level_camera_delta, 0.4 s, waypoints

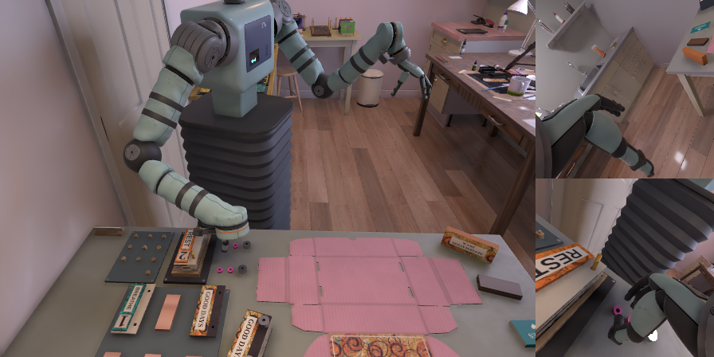R -138 685 677, -20 98 2, 8 0 100, 16, tips 13 18 91, 14 59 91, 5 36 63. L 458 404 1060, 0 100 0, -92 0 40, 81, tips 13 10 103, 18 -89 104, 3 -90 105. Base. Camera 1519, -1 57 82, 100 3 0

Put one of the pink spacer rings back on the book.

R500503501500498500497t501502500i500500500m500500500 L499500500500500500500 B500500500
